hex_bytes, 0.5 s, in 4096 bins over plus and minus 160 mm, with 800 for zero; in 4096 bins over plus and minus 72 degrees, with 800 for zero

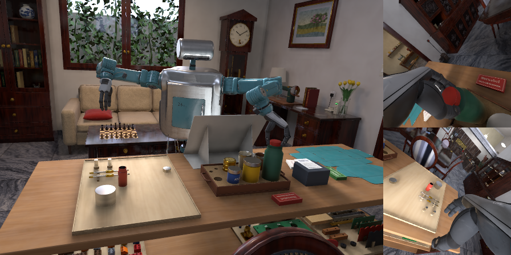R -411 297 1329, 0 100 0, 1 0 -100, 67, tips 16 6 124, 24 87 125, 7 88 126. L 388 366 1103, 0 100 -1, -99 1 16, 41, tips 16 -16 124, 24 -72 126, 6 -71 125. Base. Camera 1391, 2 28 96, 100 -6 0

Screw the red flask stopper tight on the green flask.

8008008008008008004CF8008008008008008008008008007FC82289B7FE7FCE85C0781F70A7947EE8977C47F28A17BF800800800
